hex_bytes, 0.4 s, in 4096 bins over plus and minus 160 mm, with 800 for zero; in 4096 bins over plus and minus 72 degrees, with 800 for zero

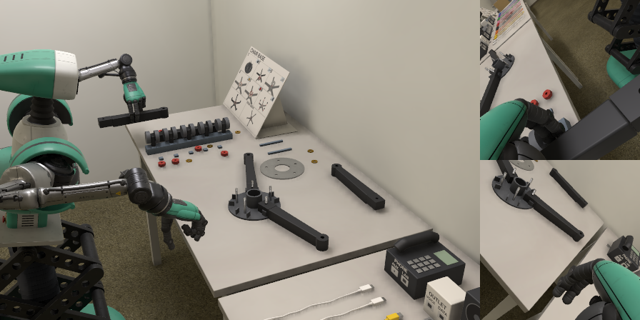R -159 770 1071, 0 100 0, 80 0 60, 50, tips 15 14 124, 23 79 125, 6 79 125, -10 40 66, -22 39 60. L -449 834 1992, 0 100 1, -40 0 92, 26, tips 15 -27 124, 23 -67 125, 6 -67 125, -10 -43 56, -22 -42 51. Base. Camera 954, -1 46 89, 100 3 0

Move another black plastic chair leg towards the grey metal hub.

80080080080080080079380080080080080080080080080080080080080080080067444A6EE7FB7F25B9E38800800800800800800800800800800800800800800800805803800
